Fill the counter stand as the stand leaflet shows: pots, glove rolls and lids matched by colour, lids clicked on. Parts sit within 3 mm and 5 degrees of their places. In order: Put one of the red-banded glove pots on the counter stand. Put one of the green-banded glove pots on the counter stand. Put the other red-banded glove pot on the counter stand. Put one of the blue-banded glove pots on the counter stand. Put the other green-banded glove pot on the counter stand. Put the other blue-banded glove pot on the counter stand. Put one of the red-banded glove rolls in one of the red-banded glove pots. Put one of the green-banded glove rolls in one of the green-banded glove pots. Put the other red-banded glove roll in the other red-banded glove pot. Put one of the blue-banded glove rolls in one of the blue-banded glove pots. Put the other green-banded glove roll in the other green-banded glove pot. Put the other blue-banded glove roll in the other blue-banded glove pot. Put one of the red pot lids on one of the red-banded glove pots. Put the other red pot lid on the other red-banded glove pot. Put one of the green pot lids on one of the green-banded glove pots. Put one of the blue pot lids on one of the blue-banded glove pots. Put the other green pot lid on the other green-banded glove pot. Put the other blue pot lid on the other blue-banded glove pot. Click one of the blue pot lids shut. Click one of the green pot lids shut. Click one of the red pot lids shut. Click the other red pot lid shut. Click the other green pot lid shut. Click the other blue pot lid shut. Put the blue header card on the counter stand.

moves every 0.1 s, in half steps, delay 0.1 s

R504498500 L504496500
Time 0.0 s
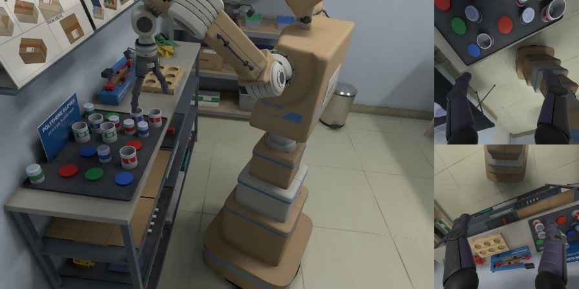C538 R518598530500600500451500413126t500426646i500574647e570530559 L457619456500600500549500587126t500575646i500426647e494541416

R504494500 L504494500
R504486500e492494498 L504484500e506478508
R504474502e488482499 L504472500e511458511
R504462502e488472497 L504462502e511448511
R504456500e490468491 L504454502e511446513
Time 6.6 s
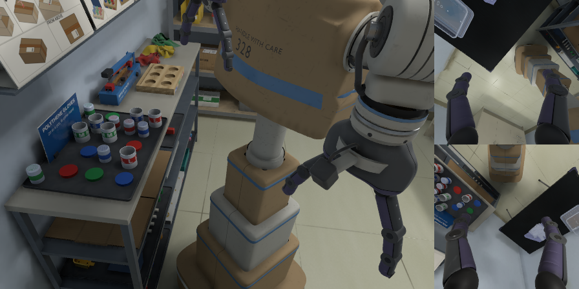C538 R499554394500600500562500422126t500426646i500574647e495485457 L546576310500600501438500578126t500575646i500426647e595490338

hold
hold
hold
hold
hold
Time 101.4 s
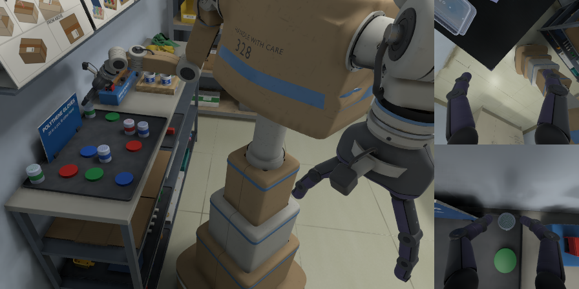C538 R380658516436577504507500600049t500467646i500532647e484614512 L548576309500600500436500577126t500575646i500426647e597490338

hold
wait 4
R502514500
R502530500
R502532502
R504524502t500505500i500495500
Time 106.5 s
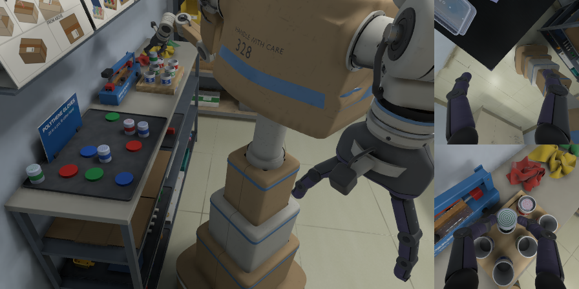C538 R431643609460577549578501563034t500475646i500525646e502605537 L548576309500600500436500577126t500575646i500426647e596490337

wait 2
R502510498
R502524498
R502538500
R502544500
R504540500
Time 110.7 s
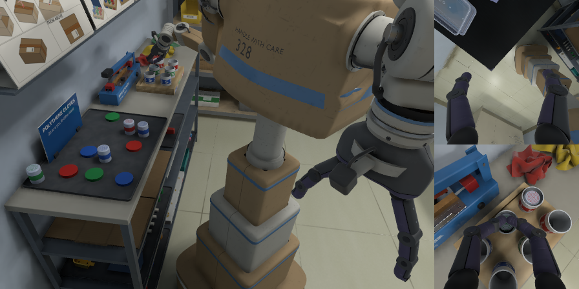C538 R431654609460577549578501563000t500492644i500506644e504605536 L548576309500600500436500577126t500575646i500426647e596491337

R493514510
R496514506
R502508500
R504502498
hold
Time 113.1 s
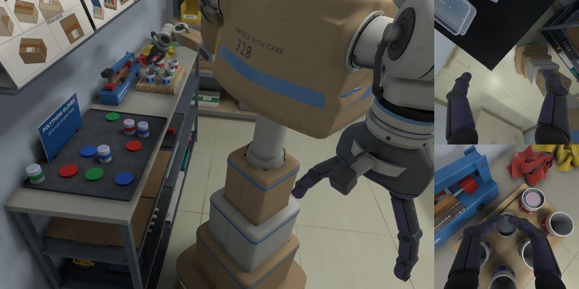C538 R430654610460577549578500563006t500488646i500511646e503605537 L548576309500600500436500577126t500575646i500426647e596491337

hold
R503486486500498500500t500488499i500512500
R502476466500496500500t500479499i500522500
R501478440500494500500t500481500
R500486418500490500500e528526459
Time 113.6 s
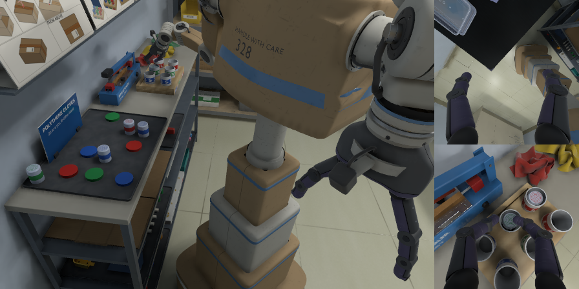C538 R430651602458577548576500565040t500471646i500527647e505608532 L548576309500600500436500577126t500575646i500426647e596491337

R499492402500486500500e532526454
R500498392500482500500e533526446
R500502390498480500500e531524444
R500504388498480500500e533520446
R500504388498478500500e535514450
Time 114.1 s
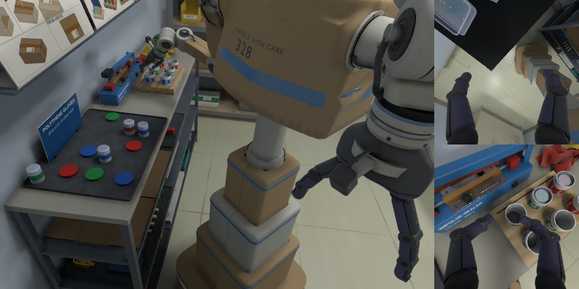C538 R429651576452577542566500575049t500467646i500533646e512613521 L548576309500600500436500577126t500575646i500426647e596490337

R500504392498476502500e534510454
R500504390500474502500e534506454
R498504388500472500500e534504456
R498504392498472500500e530500462
R500506392498470500500
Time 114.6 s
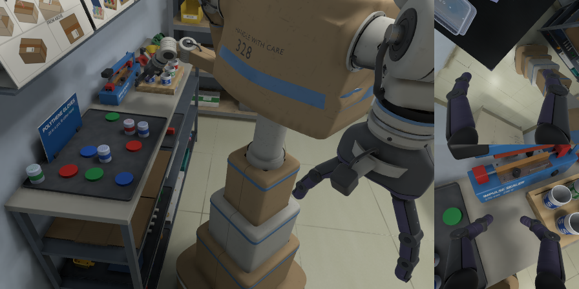C538 R429652545444577530547500588049t500467646i500533646e522616508 L548576309500600500436500577126t500575646i500426647e596491338

R500506392498466500500
R498504392500464500500
R498504394500462500500e526490503
R498504394498460502500e524486535
R501508398498460500500e513492523
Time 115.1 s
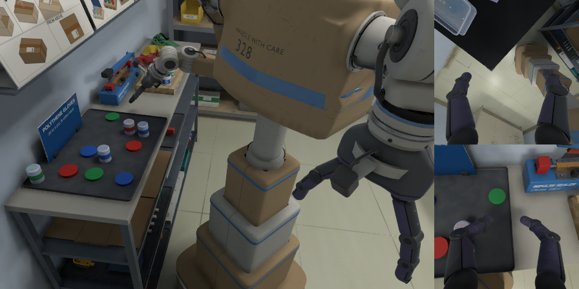C538 R428653515437577511516499599049t500467646i500533646e530614501 L548576309500600500436500577126t500575646i500426647e596490337

R499510402498462500500e502500506
R498514422498468500500e497500516
R499516440498476500500e495498520
R502514466498486500500
R501512488
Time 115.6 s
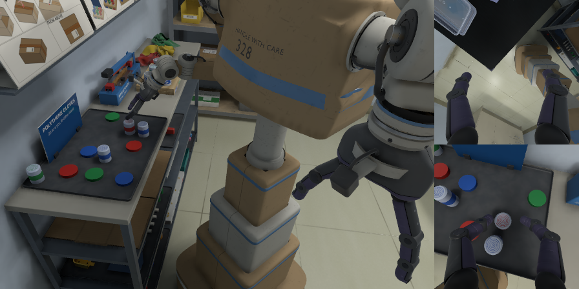C538 R428657492437577491487500599049t500467646i500533646e531613505 L548576309500600500436500577126t500575646i500426647e596490337

R500506498
hold
R502498502500498500500
hold
hold
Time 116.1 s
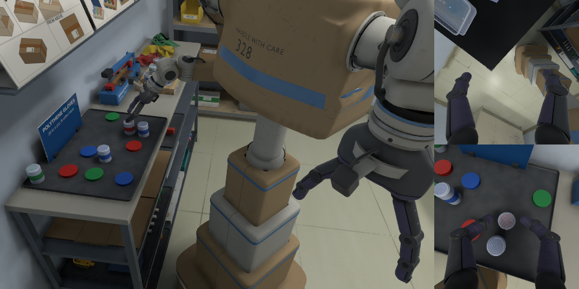C538 R428658491437577490485500599049t500467646i500533646e531613505 L548576309500600500436500577126t500575646i500426647e596491337

R500498502
hold
R500498502
R498498504
hold
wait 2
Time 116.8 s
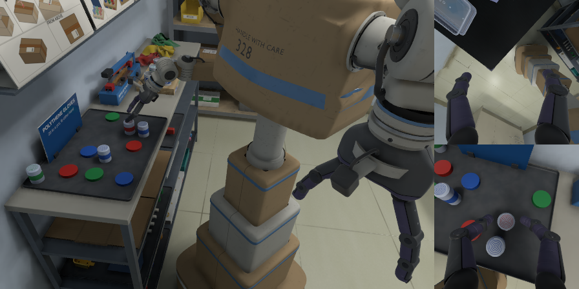C538 R427658491437577490485500599049t500467646i500533646e530614505 L548576309500600500436500577126t500575646i500426647e596491337

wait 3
R502516500
R502534500
R502534500
R502526502t500506500i500495500
R502514504
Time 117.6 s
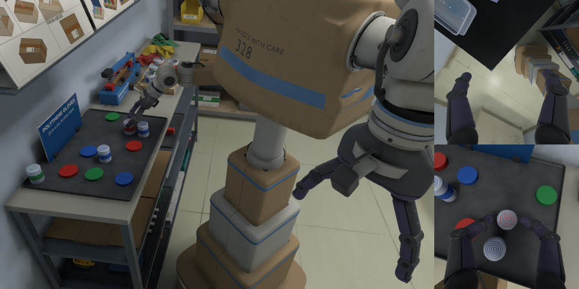C538 R427664491437577490485500599049t500467646i500533646e531614503 L548576309500600500436500577126t500575646i500426647e596491337

hold
R500500502t500506500i500495500
Rt500506500i500495500
Rt500501500i500499500
R502498502t500504498i500494498
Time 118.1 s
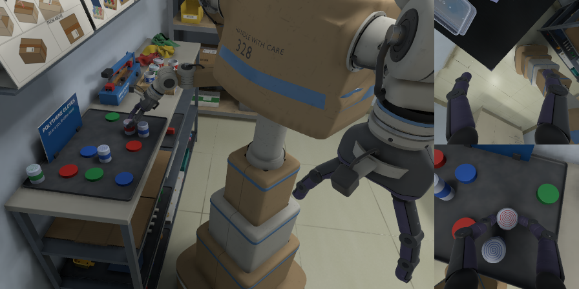C538 R427666491437577490485500599036t500475647i500528647e531614502 L548576309500600500436500577126t500575646i500426647e596491337

Rt500508497i500487496
Rt500512496i500483495
hold
hold
R503494514500506500500e503498514
R505492528500512500500e507494526
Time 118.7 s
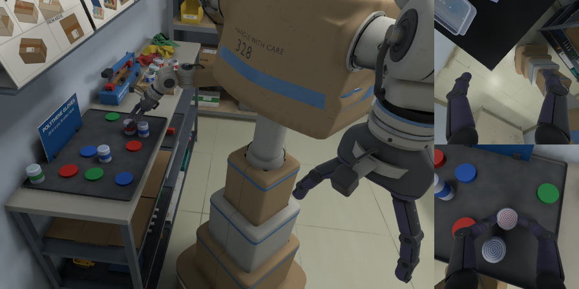C538 R428665492437577492487500599034t500475646i500526646e531614504 L548576309500600500436500577126t500575646i500426647e596491338

R506488544500518500500e509492517
R507484562500526500500e512494505
R506480574500532502500
R505476586500536502500
R501474592500538500500
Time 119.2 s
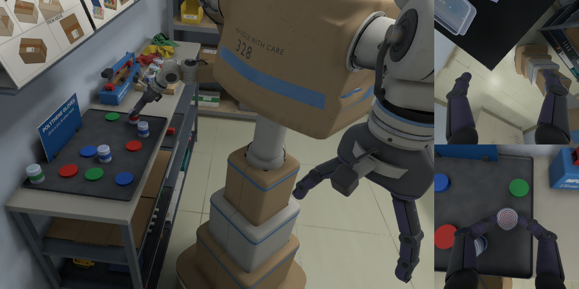C538 R429661510436577508512500599034t500475646i500526646e534612506 L548576309500600500436500577126t500575646i500426647e596491338

R497474596500540500500
R497474600500538500500
R497474602500538500500
R497472604500536500500
R498470608502536500500
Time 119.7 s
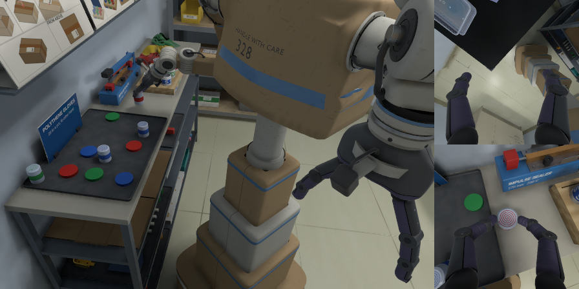C538 R428654537443577529546501589034t500475646i500526646e528613510 L548576309500600500436500577126t500575646i500426647e596491338

R502470608502534500500
R508472605500532500500
R516470605500532500500
R520470605500532498500
R527472602500530498500
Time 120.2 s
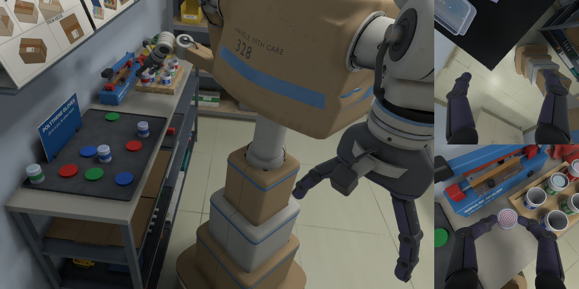C538 R430648563453577544569501572034t500475646i500526646e518616511 L548576309500600500436500577126t500575646i500426647e596491338

R531470602502530500500
R535470600502530500500
R539470598502528498500
R541470598502526498500
R541472598502526500500e487478553
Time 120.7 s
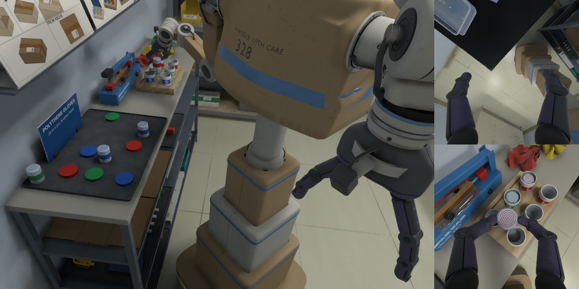C538 R440641591467577555586501551034t500475646i500526646e507616517 L548576309500600500436500577126t500575646i500426647e596491338

R541472600502526500500e493472562
R539474598502524500500e495466564
R535484600502520498500e499460566
R529498598502518498500e501456564
R522516575502514500500
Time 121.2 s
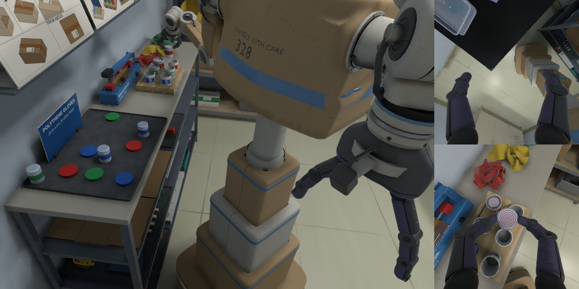C538 R450637619480577560595501531034t500475646i500526646e503608533 L548576309500600500436500577126t500575646i500426647e596491337

R514530547502508500500
R507526520
R504514506
R504506500
hold
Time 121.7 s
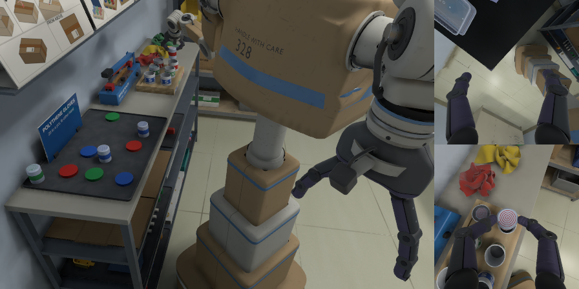C538 R452643628483577562597501525034t500475646i500526646e504603539 L548576309500600500436500577126t500575646i500426647e596491337

hold
hold
hold
hold
R504496498
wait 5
R502496500
hold
hold
R502510502
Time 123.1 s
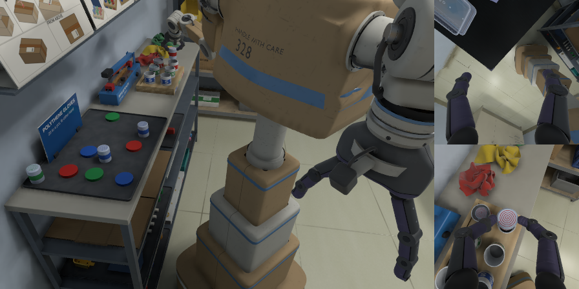C538 R452643627483577562597500526034t500475646i500526646e504603539 L548576309500600500436500577126t500575646i500426647e596491337

R504526502
R504540502
R504546500
R502540498
R502530498e500498502
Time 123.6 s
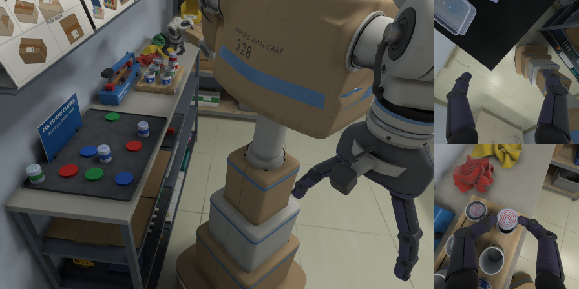C538 R452653628483577562597500526034t500475646i500526646e504603539 L548576309500600500436500577126t500575646i500426647e596491337

R502514500e502496504
R502502500
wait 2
Rt500505499i500492498
Rt500499500i500499500
Rt500498500i500502500
Rt500496500i500504500
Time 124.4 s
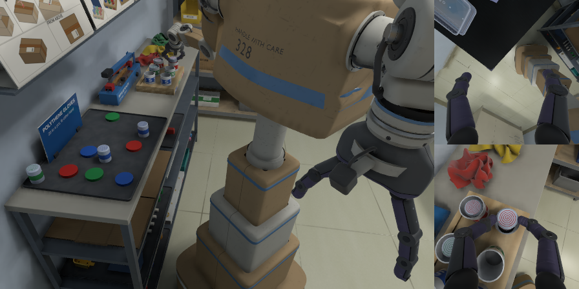C538 R452656628483577562597500526035t500475646i500527646e504603539 L548576309500600500436500577126t500575646i500426647e596491337

Rt500493500i500506500
hold
Rt500496500i500502500
hold
hold
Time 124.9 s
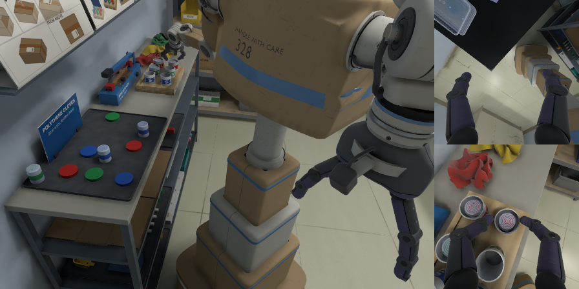C538 R452656628483577562597500526049t500467646i500532646e504603539 L548576309500600500436500577126t500575646i500426647e596491337

R502494500
R502490500
R502486500
R502486500
hold
hold
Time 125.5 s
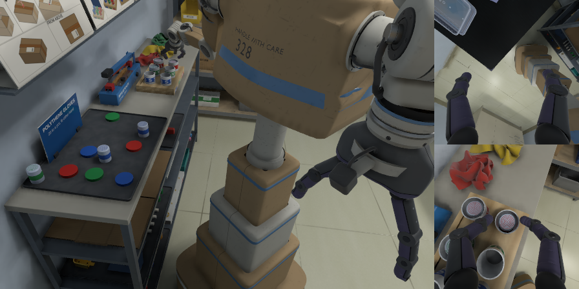C538 R452654628483577562597500526049t500467646i500532646e504603539 L548576309500600500436500577126t500575646i500426647e596491337

hold
R499496482500498500500
R494496460500496500500
R489498437502492500500
R482498419502488500500
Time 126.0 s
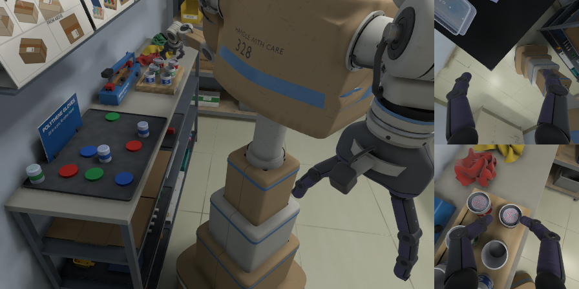C538 R450654620481576562596500529049t500467646i500532646e508606534 L548576310500600500436500577126t500575646i500426647e596491337

R477496407500484500500e534524456
R471496402500482502500e534520460
R467498400500480502500e532518462
R467498400500478500500e528512465
R465496400500476500500e528508471
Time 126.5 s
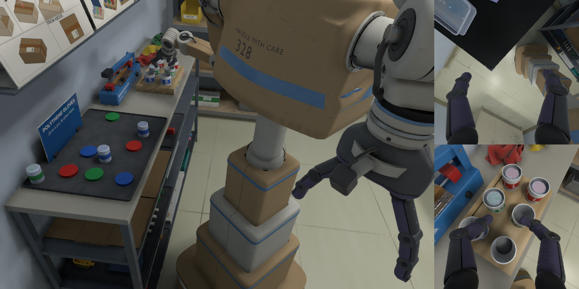C538 R443653596472576559590500543049t500467646i500532646e515611525 L548576309500600500436500577126t500575646i500426647e596491337

R465498404500476502500
R465498404500474502500
R465498402500472502500
R467498402500472502500e520492503
R469498404502470500500
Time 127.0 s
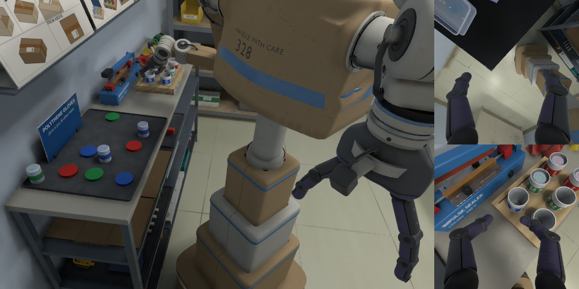C538 R432653568458575551577501563049t500467646i500532646e522612520 L548576309500600500436500577126t500575646i500426647e596491337

R469498402500468500500
R473498402500468502500
R475496397500468502500e503492514
R479496397500466502500e497494516
R483498399500466502500e496500506
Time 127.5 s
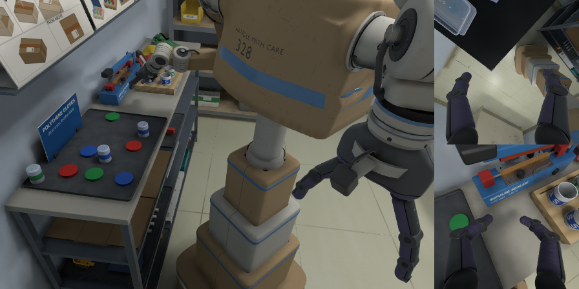C538 R424652540444574537555500583049t500467646i500532646e525609524 L548576309500600500436500577126t500575646i500426647e596491337

R487498399500466502500e494502498
R490496395500464502500e492504494
R491496397500462502500
R493496400498462502500
R497498398498462500500
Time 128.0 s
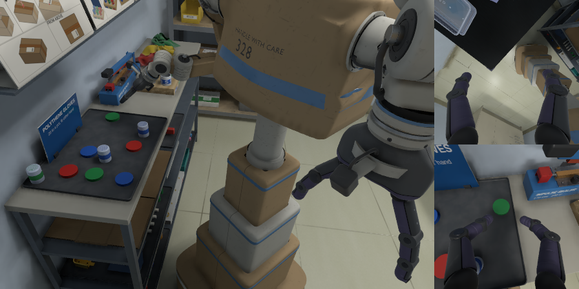C538 R420652511433573516524500597049t500467646i500532646e523610524 L548576309500600500436500577126t500575646i500426647e596491337

R499496400500462500500
R499496402500464502500e480506497
R497496402498464502500e474506501
R495496400498462502500
R497498400498464500500
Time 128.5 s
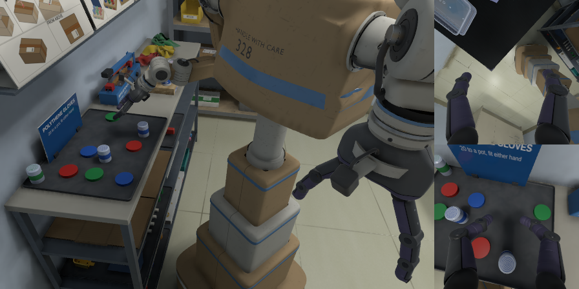C538 R419651482431572493489500599049t500467646i500532646e518612521 L548576309500600500436500577126t500575646i500426647e596490337

R494498396498464500500
R489504397498466502500
R489510403498468502500
R492520425498476500500
R493528450498484500500
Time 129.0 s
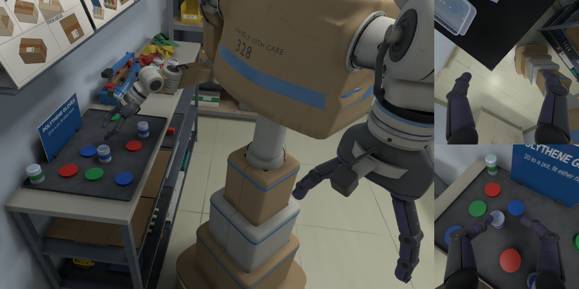C538 R416654453436571471458500591049t500467646i500532646e506617513 L548576309500600500436500577126t500575646i500426647e596490337

R495522474
R500514492
Re494500504
hold
hold
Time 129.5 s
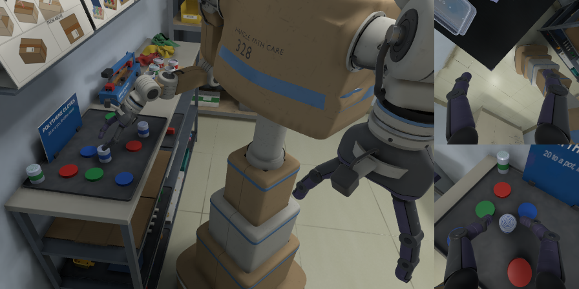C538 R416658449437571468455500589049t500467646i500532646e504617512 L548576309500600500436500577126t500575646i500426647e597491338

hold
hold
hold
R500498504
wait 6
R502514504
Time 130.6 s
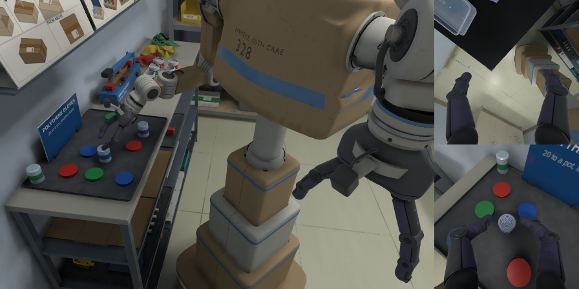C538 R416658449437571468455501589049t500467646i500532646e504617512 L548576309500600500436500577126t500575646i500426647e596491338

R502530504
R502532504
R500526504t500505500i500496500
R502514502
R502504500t500505500i500496500
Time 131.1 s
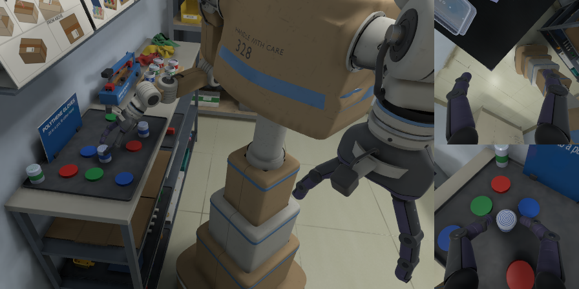C538 R416665450437571468455501589047t500468646i500532646e505617512 L548576309500600500436500577126t500575646i500426647e596491338

Rt500505500i500496500
Rt500505500i500496500
Rt500505500i500496500
Rt500502499
Rt500506498i500490498
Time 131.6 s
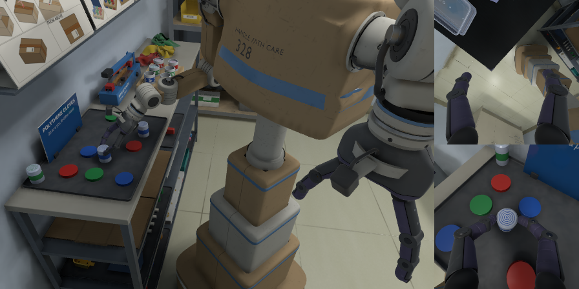C538 R416665449437571468455501589036t500474646i500528647e505617512 L548576309500600500436500577126t500575646i500426647e596491338

Rt500510496i500484495
Rt500511497i500483495
Rt500512497i500483495
R502498504
R501494516500502500500t500511497
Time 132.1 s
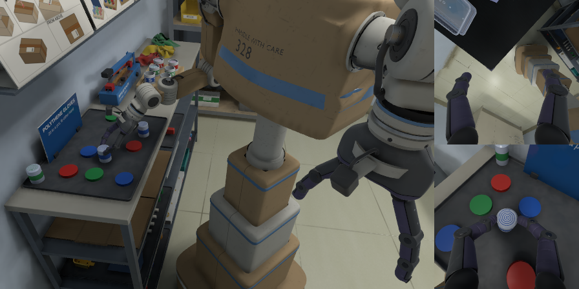C538 R416665449437571468455501589034t500475646i500526646e505617512 L548576309500600500436500577126t500575646i500426647e596491338

R502492534500508500500
R503488556500514500500
R502484576500520500500
R499480594500526502500
R495480602500528502500e524484533
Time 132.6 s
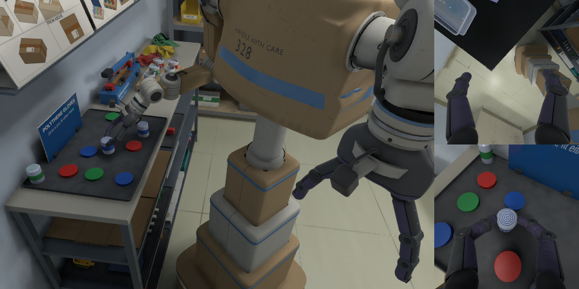C538 R416663464434571476466501594034t500475646i500526646e511615518 L548576309500600500436500577126t500575646i500426647e596491338

R491480604500530500500e516484531
R488480608500534500500e515486525
R488480606500534500500
R490478606502532500500
R492478608502532500500
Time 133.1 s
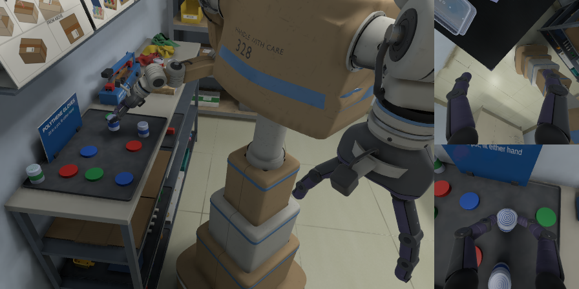C538 R413658493430571496496501600034t500475646i500526646e516611526 L548576309500600500436500577126t500575646i500426647e596491337

R494480608500532500500
R500478606500530500500e509486522
R506478608500530500500e511484525
R512478607502530500500e513486519
R518478607502530500500e515486515
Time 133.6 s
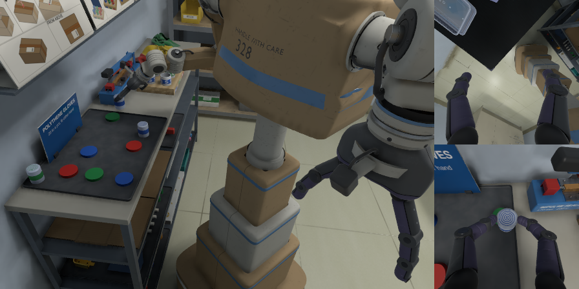C538 R413652523432571516524501597034t500475646i500526646e519607531 L548576309500600500436500577126t500575646i500426647e596491338

R524478605500530500500e517486513
R529478604500530500500e517486513
R531478604502528500500e515486513
R531478600502526500500e510498499
R533478604500526500500e505510486
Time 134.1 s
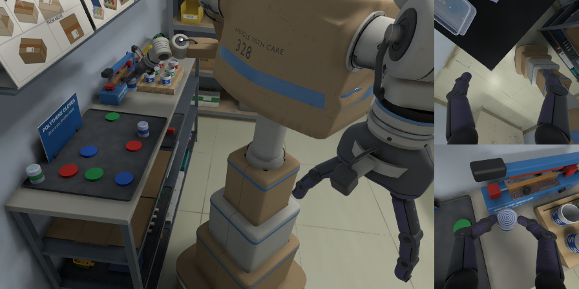C538 R419648549438571533547500588034t500475646i500526646e523604534 L548576309500600500436500577126t500575646i500426647e596491337

R533478600500526500500e495516480
R531478604500524500500e483518481
R525484601500522500500e476512493
R518490585502518500500
R513494565502512500500
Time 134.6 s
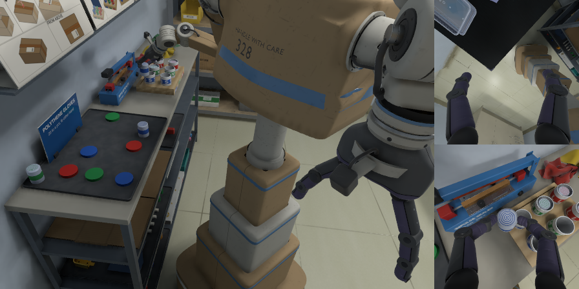C538 R427643578447571546566501575034t500475646i500526646e520607530 L548576309500600500436500577126t500575646i500426647e596491337

R508498540
R505500520500504500500
hold
R502498500
R502498500502500500500
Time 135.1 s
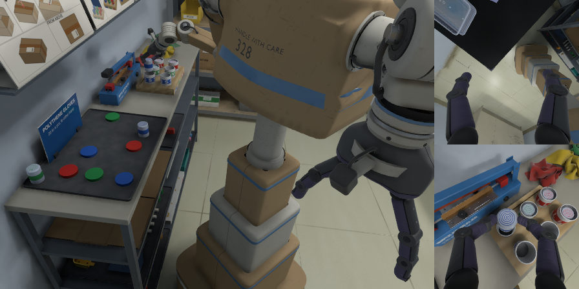C538 R429643588450571549571501571034t500475646i500526646e518606533 L548576309500600500436500577126t500575646i500426647e596491337

R502498500
hold
hold
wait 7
R502496498
hold
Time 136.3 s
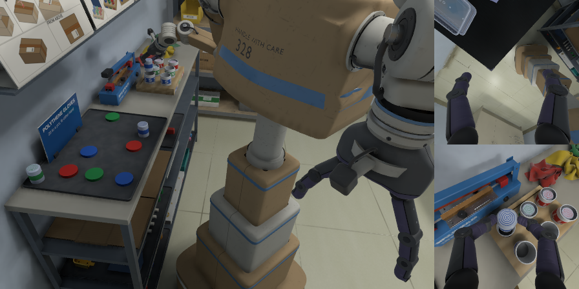C538 R429643588450571550571500571034t500475646i500526646e518606533 L548576309500600500436500577126t500575646i500426647e596491337

R502498500
hold
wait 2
R504512502
R504528502
R502540500
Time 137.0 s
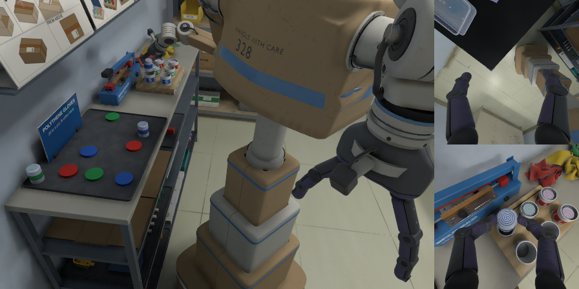C538 R429645587450571550571500571034t500475646i500526646e519606532 L548576309500600500436500577126t500575646i500426647e596491337

R502546500
R504542500
R504532500500500500500
R502516500
hold
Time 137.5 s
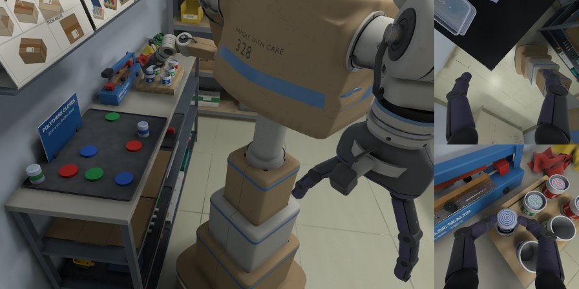C538 R429656588450571550571500571034t500475646i500526646e519607530 L548576309500600500436500577126t500575646i500426647e596491337

hold
Rt500508498i500487497
R502498500t500503499i500496499
Rt500499500i500501500
Rt500497500i500503500
Rt500495500i500505500
Rt500492500i500506500
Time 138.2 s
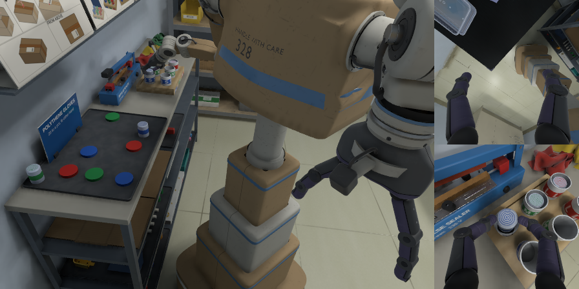C538 R429656587450571550571500571039t500473646i500529646e519607530 L548576309500600500436500577126t500575646i500426647e596491337

Rt500494500i500504500
Rt500497500i500501500
hold
R502494500
R502492500e504494506
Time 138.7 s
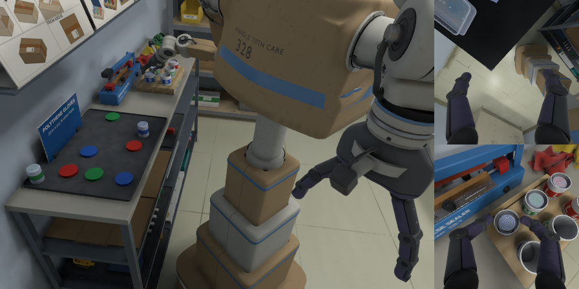C538 R429656587450571550571500571049t500467646i500532646e519607530 L548576309500600500436500577126t500575646i500426647e596491337

R502488500
R502486500
hold
R504496502
hold
